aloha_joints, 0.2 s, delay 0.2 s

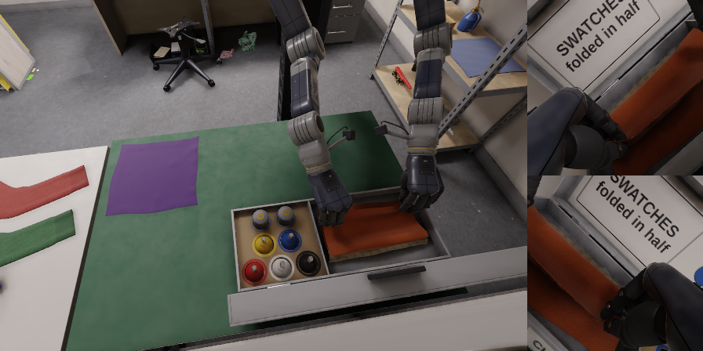R joints -35 41 57 59 1 -40 -44, 680 -96 41, 28 8 -96, 92 25 29, 0, tips 13 40 125, 23 49 125, 3 48 126, -12 47 122, -28 49 109. L joints 20 40 -58 61 11 -35 29, 674 86 40, 29 -7 -96, -93 20 -30, 0, tips 14 -40 126, 19 -53 126, 3 -50 126, -12 -47 122, -28 -49 109. Torso joints 597. Base. Camera 904 -305 638, -53 7 -84, 14 99 -1
[0.346, 0.705, -1.017, 1.061, 0.184, -0.604, 0.503, 0.00, 0.014, -0.040, 0.126, 0.019, -0.053, 0.126, 0.003, -0.050, 0.126, -0.012, -0.047, 0.122, -0.028, -0.049, 0.109, -0.611, 0.720, 0.994, 1.028, 0.019, -0.691, -0.774, 0.00, 0.013, 0.040, 0.125, 0.023, 0.049, 0.125, 0.003, 0.048, 0.126, -0.012, 0.047, 0.122, -0.028, 0.049, 0.109, 0.597, 0.000, 0.000, 0.000]

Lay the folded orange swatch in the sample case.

[0.349, 0.702, -1.017, 1.066, 0.182, -0.608, 0.502, 0.00, 0.018, -0.068, 0.114, 0.019, -0.038, 0.120, 0.005, -0.041, 0.121, -0.012, -0.048, 0.122, -0.028, -0.049, 0.109, -0.615, 0.713, 0.995, 1.037, 0.022, -0.694, -0.773, 0.00, 0.017, 0.065, 0.114, 0.020, 0.035, 0.119, 0.004, 0.040, 0.122, -0.012, 0.047, 0.122, -0.028, 0.049, 0.109, 0.597, 0.000, 0.000, 0.000]
